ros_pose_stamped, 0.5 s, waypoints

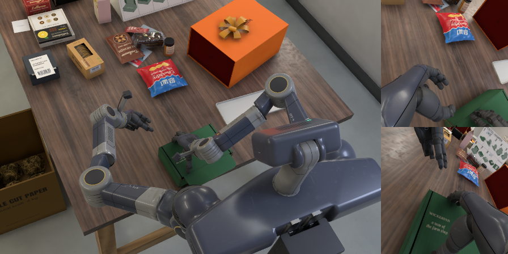R 440 67 78, 3 8 -100, 100 1 3, 96, tips 21 -24 116, 21 116 118, 4 118 119, -12 117 115, -28 114 95. L 588 147 110, -40 -73 -56, -86 9 50, 43, tips 15 -18 124, 23 -77 126, 6 -75 125, -10 -40 66, -21 -39 60. Base. Camera -299 502 1496, 49 -30 -82, -39 -91 10
right_pose: {position: {x: 0.4405, y: 0.0674, z: 0.0779}, orientation: {x: -0.701, y: -0.711, z: -0.039, w: 0.019}}
right_gripper: {position: 0.0960}
right_thumb: {thumb_x: 0.0207, thumb_y: -0.0235, thumb_z: 0.1164}
right_index: {index_x: 0.0208, index_y: 0.1160, index_z: 0.1184}
right_middle: {middle_x: 0.0042, middle_y: 0.1177, middle_z: 0.1193}
right_ring: {ring_x: -0.0124, ring_y: 0.1171, ring_z: 0.1154}
right_little: {little_x: -0.0284, little_y: 0.1143, little_z: 0.0949}
left_pose: {position: {x: 0.5879, y: 0.1468, z: 0.1099}, orientation: {x: 0.668, y: -0.578, z: 0.099, w: 0.459}}
left_gripper: {position: 0.0431}
left_thumb: {thumb_x: 0.0152, thumb_y: -0.0177, thumb_z: 0.1244}
left_index: {index_x: 0.0234, index_y: -0.0768, index_z: 0.1257}
left_middle: {middle_x: 0.0062, middle_y: -0.0749, middle_z: 0.1253}
left_ring: {ring_x: -0.0097, ring_y: -0.0404, ring_z: 0.0657}
left_little: {little_x: -0.0214, little_y: -0.0387, little_z: 0.0597}
base: {forward: 0.0000, left: 0.0000, turn_left: 0.000}

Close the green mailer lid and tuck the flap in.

right_pose: {position: {x: 0.4845, y: 0.0658, z: 0.0722}, orientation: {x: -0.703, y: -0.710, z: -0.036, w: 0.023}}
right_thumb: {thumb_x: 0.0205, thumb_y: -0.0225, thumb_z: 0.1167}
right_index: {index_x: 0.0208, index_y: 0.1164, index_z: 0.1183}
right_middle: {middle_x: 0.0039, middle_y: 0.1164, middle_z: 0.1200}
right_ring: {ring_x: -0.0123, ring_y: 0.1171, ring_z: 0.1156}
right_little: {little_x: -0.0286, little_y: 0.1151, little_z: 0.0942}
left_pose: {position: {x: 0.5894, y: 0.1467, z: 0.1090}, orientation: {x: 0.667, y: -0.578, z: 0.098, w: 0.459}}
left_gripper: {position: 0.0171}
left_thumb: {thumb_x: 0.0152, thumb_y: -0.0280, thumb_z: 0.1235}
left_index: {index_x: 0.0236, index_y: -0.0615, index_z: 0.1249}
left_middle: {middle_x: 0.0062, middle_y: -0.0620, middle_z: 0.1253}
left_ring: {ring_x: -0.0098, ring_y: -0.0405, ring_z: 0.0657}
left_little: {little_x: -0.0212, little_y: -0.0387, little_z: 0.0598}
base: {forward: 0.0004, left: -0.0003, turn_left: -0.001}
